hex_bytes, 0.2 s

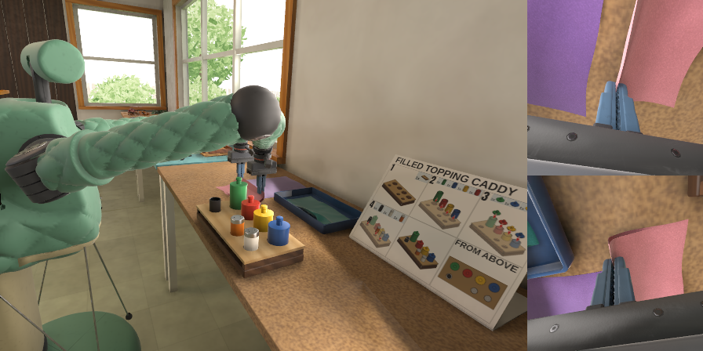R 8 405 1136, 0 100 -1, -88 0 -48, 2. L -88 406 1312, 0 100 0, -88 0 -47, 2. Base. Camera 1235, 1 29 96, 100 -5 0

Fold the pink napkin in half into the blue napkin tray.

8048056E8800800800FFF8038046E9800800800FFF800800800
